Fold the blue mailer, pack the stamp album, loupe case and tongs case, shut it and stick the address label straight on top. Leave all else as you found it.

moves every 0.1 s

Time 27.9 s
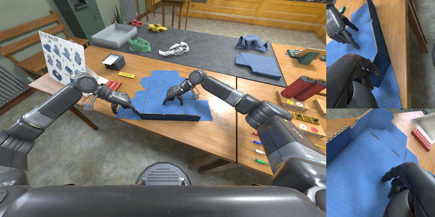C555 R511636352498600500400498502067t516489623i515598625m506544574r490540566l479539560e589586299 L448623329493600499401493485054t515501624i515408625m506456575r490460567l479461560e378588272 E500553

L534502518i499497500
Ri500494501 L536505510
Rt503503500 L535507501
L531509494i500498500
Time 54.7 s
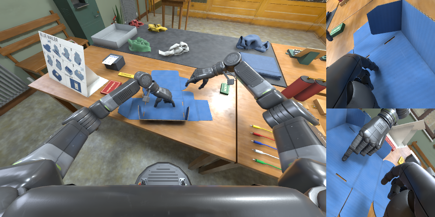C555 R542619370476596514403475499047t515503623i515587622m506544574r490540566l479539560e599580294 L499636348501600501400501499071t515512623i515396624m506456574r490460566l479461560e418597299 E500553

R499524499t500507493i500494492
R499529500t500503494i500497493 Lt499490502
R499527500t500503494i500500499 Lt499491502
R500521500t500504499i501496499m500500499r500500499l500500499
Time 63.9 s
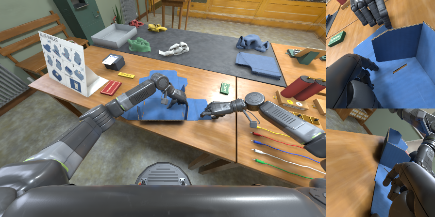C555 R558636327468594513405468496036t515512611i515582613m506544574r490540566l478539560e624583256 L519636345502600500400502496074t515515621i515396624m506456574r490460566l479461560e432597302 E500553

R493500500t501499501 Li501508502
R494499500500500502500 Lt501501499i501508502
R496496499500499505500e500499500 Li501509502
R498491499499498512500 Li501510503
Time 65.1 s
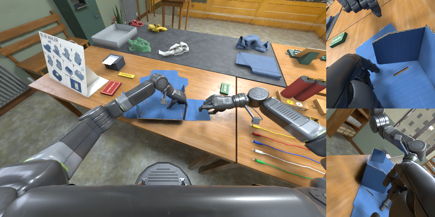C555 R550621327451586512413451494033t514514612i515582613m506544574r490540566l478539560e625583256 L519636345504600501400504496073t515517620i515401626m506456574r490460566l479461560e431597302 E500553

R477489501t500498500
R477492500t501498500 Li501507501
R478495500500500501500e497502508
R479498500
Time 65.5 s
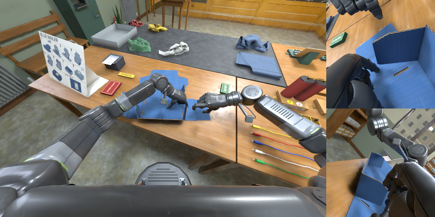C555 R541619327450586512413451494035t515512612i515582613m506544574r490540566l478539560e623584259 L519636345503600501400504496073t515517620i515401625m506456574r490460566l479461560e432597302 E500553

R480501501500499502500
R482503500500499503500 Li501508502
R485504500500500505500 Lt500499500
R488504500500500508500
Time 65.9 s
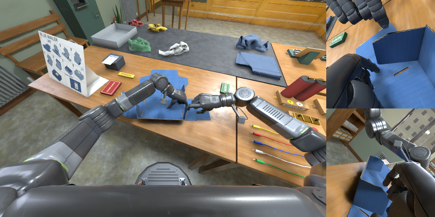C555 R534620326445583511416446493035t515512612i515582613m506544574r490540566l478539560e621587262 L519636345503600501400503496073t515517620i515401625m506456574r490460566l479461560e432597302 E500553

R491505500500499508500
R493505500500499507500
R498499501500499505500
R506488500
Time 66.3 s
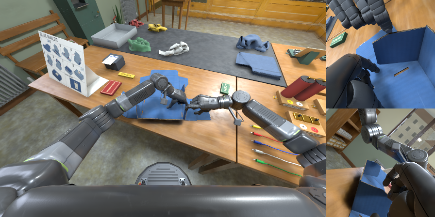C555 R532620326438578510422438492035t515512612i515582613m506544574r490540566l478539560e619591261 L519636345504600501400504496073t515516620i515401625m506456574r490460566l479461560e432597302 E500553

R519478500
R534470500
R542469500e516474488
R538476501e513478490
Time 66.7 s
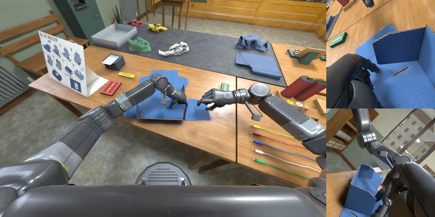C555 R546609326438578511422438492035t515512612i515582613m506544574r490540566l478539560e624584258 L519636345504600501400504496073t515516620i515401625m506456574r490460566l479461560e431597302 E500553

R527485501e508486493
R512494500e504494497
R503497501500500500500
hold
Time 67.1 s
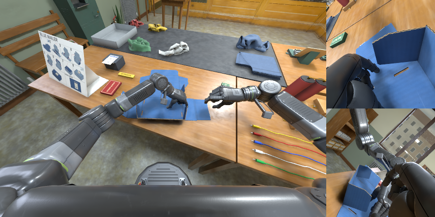C555 R551606326438578511422438492035t515512612i515582613m506544574r490540566l478539560e626580255 L519636345504600501400504496073t515516620i515401625m506456574r490460566l479461560e431597302 E500553

R499500501
hold
hold
hold
R499500501
hold
hold
hold
R499500500 Lt500499501
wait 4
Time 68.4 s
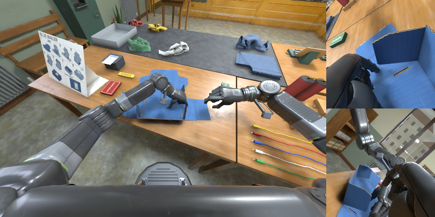C555 R551606326438578511422438492035t515512612i515582613m506544574r490540566l478539560e626580256 L519636345503600501400504496073t515516620i515401625m506456574r490460566l479461560e431597302 E500553

R502502500500501497500
R505505500500502493500
R509509500500503487500
R511514500499504483500
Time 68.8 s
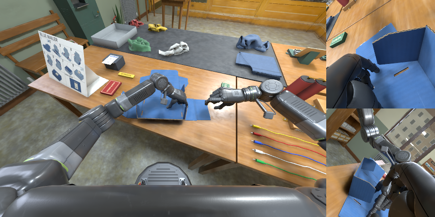C555 R554610326448585512414449494035t515512612i515582613m506544574r490540566l478539560e627578255 L519636345503600501400503496073t515517620i515401625m506456574r490460566l479461560e431597302 E500553

R512524499499504482500
R511533499500504484500
R508538499500503489500
R504538500500502493500
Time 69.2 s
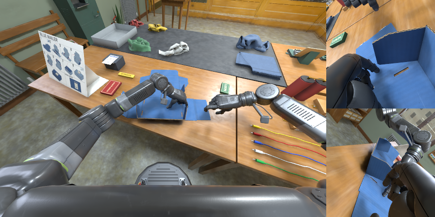C555 R559623326466593514406466499035t515512612i515582613m506544574r490540566l478539560e628576254 L519636345503600501400503496073t515516620i515401625m506456574r490460566l479461560e431597302 E500553

R501531500
R499522501
R499511500
hold
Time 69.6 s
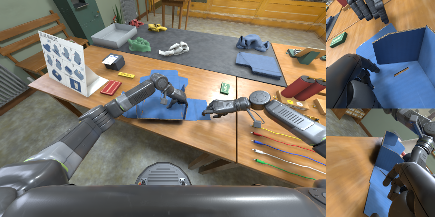C555 R559631326468594514405467499035t515512612i515582613m506544574r490540566l478539560e626580254 L519636345503600501400503496073t515516620i515401625m506456574r490460566l479461560e431597302 E500553

hold
hold
hold
hold
R499499501
Lt499499500
R500499501
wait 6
R498506500 Lt500499501
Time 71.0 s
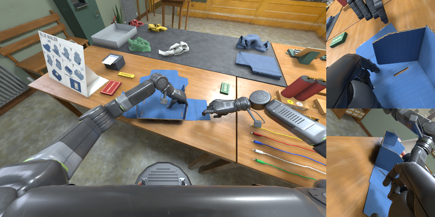C555 R559631326468594514405467499035t515512612i515582613m506544574r490540566l478539560e627580254 L519636345504600501400504496073t514516620i515401625m506456574r490460566l479461560e431597302 E500553

R498513500
R498515500e497505502 Lt500499500
R498512501e498503502
R495506501
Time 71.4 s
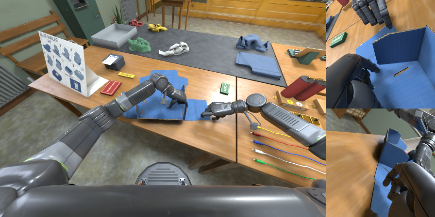C555 R559636326468594514405467499035t515513611i515582613m506544574r490540566l478539560e626582254 L519636345503600501400503496073t514516620i515401625m506456574r490460566l479461560e431597302 E500553

R493502500t500499500
R491502500
R492502501
R493501501t501499501
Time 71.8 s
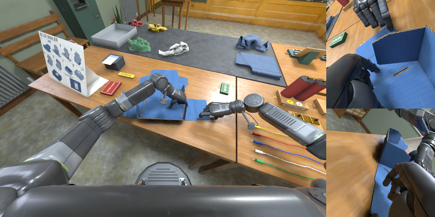C555 R557636326468594514405468499036t515512611i515582613m506544574r490540566l478539560e625582255 L519636345504600501400504496072t514516619i515401625m506456574r490460566l479461560e431597302 E500553

R494501500
R494499500500499502500
R496497500500499504500t500501501 Lt501500501
R497492500500498510500
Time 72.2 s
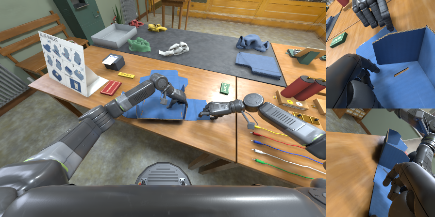C555 R556636326467593514406467499038t515509612i515582613m506544574r490540566l478539560e625583255 L519636345504600501400504496072t515516620i515401626m506456574r490460566l479461560e431597302 E500553

R498487500500498515500t500503500
R497483500500498513500
R494481500500499508500t499505499
R489480501t498505499
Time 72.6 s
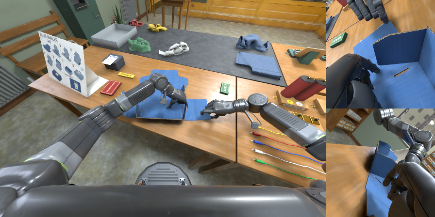C555 R555630326453587514412453497039t517509613i515582613m506544574r490540566l478539560e625584254 L519636345504600501400504496073t515517620i515402626m506456574r490460566l479461560e431597302 E500553

R485480501t497506499
R481481502t497506498
R479483502500499502500 Li502505501
R475486502t496506498e497501508 Lt500499500i502504501
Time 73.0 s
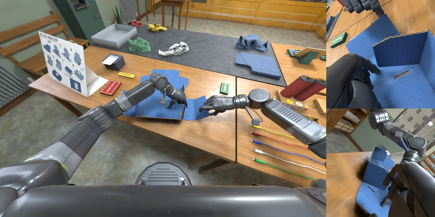C555 R550622326453587514412452497036t516512611i515582613m506544574r490540566l478539560e625582255 L519636346504600501400504496071t515517620i515404626m506456574r490460566l479461560e431597302 E500553

R473490502 Li502503501
R473494503
R474498503500500502500t498500502
R476501502t498498503 Li502503501
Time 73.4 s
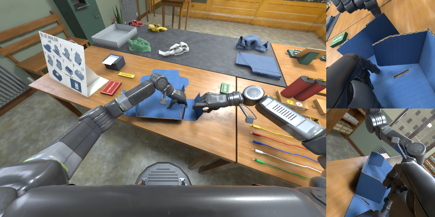C555 R541618327452586514413452497030t514518609i515582613m506544574r490540566l478539560e624583259 L519636346504600501400504495071t515515620i515403626m506456574r490460566l479461560e431597302 E500553

R478504501500499502500t499495503
R481506501500499504500t500493503
R484507502500499506500t500491503 Li502502500
R487508501500499508500t501489504 Li502501500
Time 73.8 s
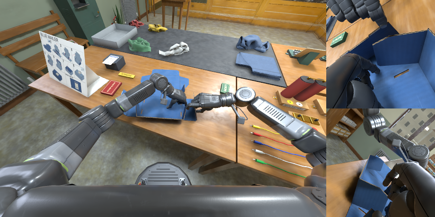C555 R533619327448584513415448496033t513514612i515582613m506544574r490540566l478539560e621588261 L519636345504600501400504495071t515515620i515403626m506456574r490460566l479461560e432597302 E500553

R489506501500499509500t501493502
R491505501500499508500
R494503501500499506500t501499500
R503493500e503497498
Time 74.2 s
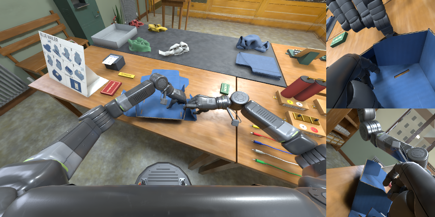C555 R530621327439578513421439495040t514508613i515582613m506544574r490540566l478539560e618593261 L519636345504600501400504495071t515516620i516403626m506456574r490460566l479461560e432597302 E500553

R515482499t501502499
R530471499t501503499
R541467499t501503499
R541473499t501502499 Li501502501
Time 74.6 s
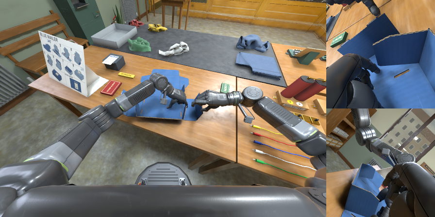C555 R540611326438578513421438495037t515510612i515582613m506544574r490540566l478539560e623586257 L519636345504600501400504495071t515516620i516403626m506456574r490460566l479461560e432597302 E500553

R533482499
R517492500t500501500
R505497501500500500500 Li501501500
hold
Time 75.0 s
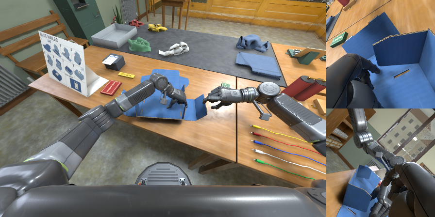C555 R549606326438577513422438494036t515512612i515582613m506544574r490540566l478539560e626581254 L519636345504600501400504496071t515516620i516403626m506456574r490460566l479461560e431597302 E500553

Li501500500
hold
hold
hold
Li501500500
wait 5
L499501498
L498491499
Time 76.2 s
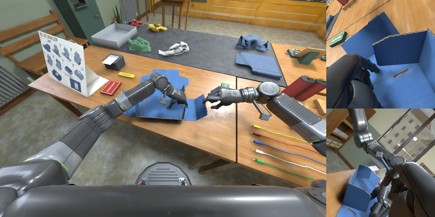C555 R549606326438578513422438494036t515512612i515582613m506544574r490540566l478539560e626581254 L519636345502600500400502496072t515516620i515402626m506456574r490460566l479461560e431597302 E500553

L498472499499499503500t500499501
R499498500 L495454499500498502500t500498502i500497499
R495498505500500497500 L486447498499493503500t500497502i499493498
R492498512499500494500 L475453497498487505500i499493498
